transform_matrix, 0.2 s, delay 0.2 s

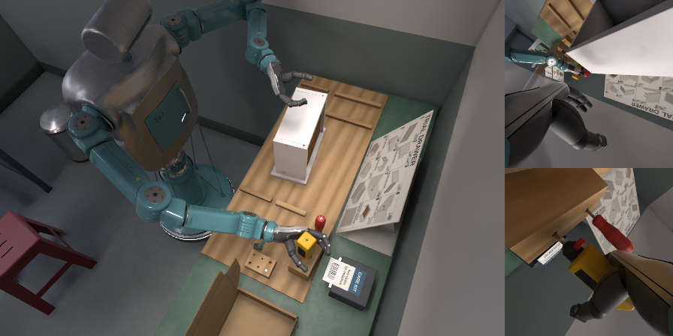R 803 -250 184, 87 -49 -4, 49 87 -3, 66, tips 15 6 124, 21 87 125, 4 87 125. L 590 181 365, 99 7 12, -12 89 44, 60, tips 15 -10 125, 21 -84 125, 4 -84 125. Base. Camera 866 -537 1172, -32 42 -85, 89 45 -11
right matrix: -0.047 0.487 0.872 0.803 -0.003 0.873 -0.487 -0.250 -0.999 -0.026 -0.039 0.184; gripper: 0.066; thumb: 0.015 0.006 0.124; index: 0.021 0.087 0.125; middle: 0.004 0.087 0.125
left matrix: 0.080 -0.116 0.990 0.590 0.450 0.890 0.068 0.181 -0.889 0.440 0.124 0.365; gripper: 0.060; thumb: 0.015 -0.010 0.125; index: 0.021 -0.084 0.125; middle: 0.004 -0.084 0.125
base: 0.000 0.000 0.000

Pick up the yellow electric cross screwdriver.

right matrix: -0.048 0.486 0.873 0.754 0.003 0.874 -0.487 -0.222 -0.999 -0.021 -0.043 0.188
left matrix: 0.080 -0.116 0.990 0.590 0.450 0.890 0.068 0.181 -0.889 0.440 0.124 0.366; gripper: 0.059; index: 0.021 -0.085 0.126; middle: 0.004 -0.084 0.126
